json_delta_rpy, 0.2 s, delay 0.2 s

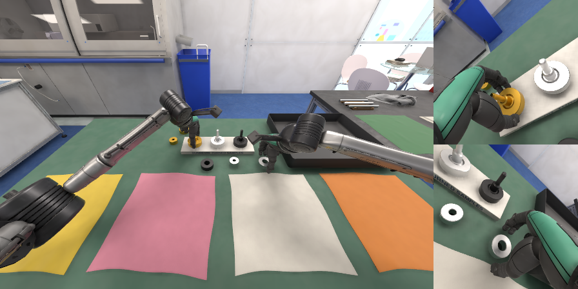R 533 -172 22, 0 0 -100, 100 -1 0, 67, tips 15 6 124, 23 87 126, 6 88 126, -10 40 66, -22 39 60. L 631 87 35, 0 0 -100, -100 0 0, 48, tips 16 -14 124, 24 -77 126, 5 -77 126, -10 -43 56, -22 -42 51. Base. Head 0 28. Camera 191 0 395, 75 0 -66, 0 -100 0

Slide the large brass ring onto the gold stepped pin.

{"left": {"grip": 0.56, "thumb": {"thumb_x": 1.0, "thumb_y": 18.0, "thumb_z": 2.0}, "index": {"index_x": 1.1, "index_y": -10.3, "index_z": 1.4}, "middle": {"middle_x": -0.8, "middle_y": -9.2, "middle_z": 1.5}}}
